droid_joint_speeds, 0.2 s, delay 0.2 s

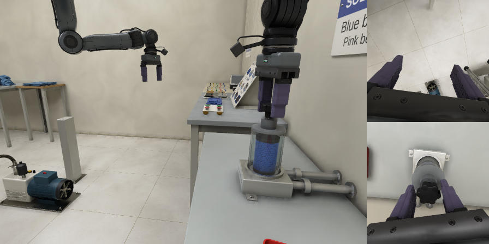R joints 30 51 -30 57 -76 -31 91, 453 -535 197, 0 0 -100, 31 95 0, 49. L joints -4 -1 -4 106 11 -101 108, 409 220 220, 1 -5 -100, -90 -43 1, 94. Torso joints 685. Base. Camera 67 -870 297, 42 87 -27, 90 -43 0

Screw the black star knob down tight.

[0.16, 0.10, -0.40, 0.04, 0.09, 0.23, -1.86, 0.48, 0.00, 0.00, 0.00, 0.00, 0.00, 0.00, 0.00, 0.00, 0.000, 0.000, 0.000, 0.00]
